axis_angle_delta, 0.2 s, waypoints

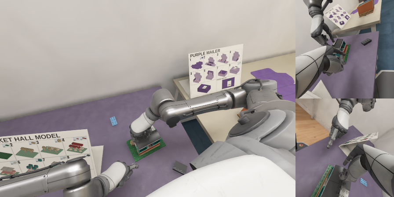R 380 -175 159, 1 0 -100, 12 99 0, 15, tips 15 27 135, 16 72 136, 7 47 80, -10 43 71. L 272 -33 128, -8 -6 -99, -50 87 -1, 0, tips 27 -85 102, 31 -119 131, 5 -43 71, -11 -40 63. Base. Camera 120 -44 778, 55 -35 -75, -54 -84 0

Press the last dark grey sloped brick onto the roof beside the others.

right position: -0.1 0.0 0.2; rotation: 0.18 0.97 0.16 0.2; gripper: 1.0; thumb: 0.1 0.4 -0.1; index: 0.0 -0.2 -0.1; middle: 0.0 0.0 -0.1; ring: 0.0 0.0 0.0
left position: 0.0 0.0 -0.1; thumb: 0.0 -0.1 0.1; index: 0.0 0.0 0.0; middle: 0.0 0.0 -0.1; ring: 0.0 0.0 0.0
base: 0.0 0.0 0.1
